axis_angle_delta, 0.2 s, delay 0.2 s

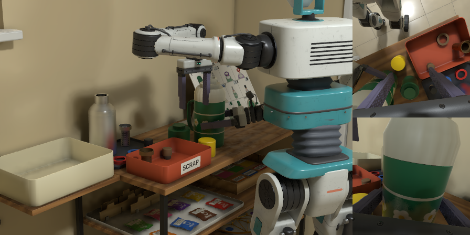R 470 174 94, 44 88 -18, 89 -45 0, 123. L 336 282 210, 0 0 -100, -21 98 0, 95. Base. Camera -1477 1136 725, 88 -38 -27, -40 -92 0

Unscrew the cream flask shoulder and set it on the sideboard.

right position: 0.0 0.0 0.0; rotation: -0.37 0.39 0.84 0.1; gripper: 11.3
left position: 6.5 -8.0 6.3; rotation: -0.01 0.00 -1.00 21.2
base: 0.0 0.0 0.0
